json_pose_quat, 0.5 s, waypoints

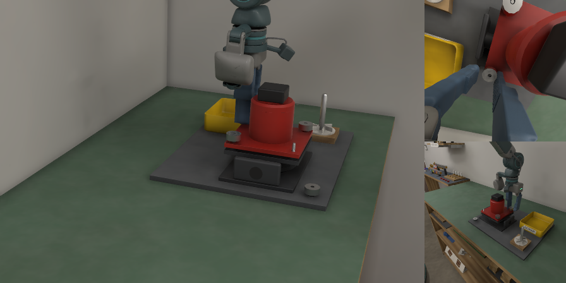R 654 82 89, 0 0 -100, -30 95 0, 33. Camera 40 1086 488, 53 -77 -36, -82 -58 4
{"arm": {"position": [0.654, 0.082, 0.089], "rotation": [0.001, 0.152, -0.988, -0.001], "gripper": 0.033}}

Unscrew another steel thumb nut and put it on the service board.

{"arm": {"position": [0.663, 0.079, 0.089], "rotation": [0.001, -0.165, -0.986, 0.000], "gripper": 0.034}}
